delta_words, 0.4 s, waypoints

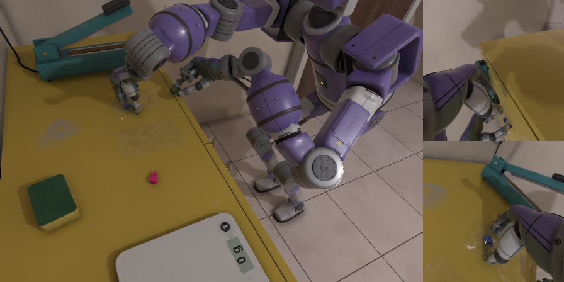R -189 474 594, 0 100 1, -65 -1 76, 47, tips 14 14 124, 23 76 125, 6 76 125, -10 40 65. L -57 449 640, -81 48 -33, 35 -4 -94, 13, tips 15 -27 125, 15 -67 126, 7 -45 65, -10 -42 57. Camera 488, 5 71 70, 100 -7 0

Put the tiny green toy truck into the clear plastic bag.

R left 1 down 3 tipaway 0 close 2t501502500i500501500m500500500r500500500 L left 27 down 5 near 11 tipnear 4 cw 1 tipright 1 close 13t501491498i501509498m500500500r500501500
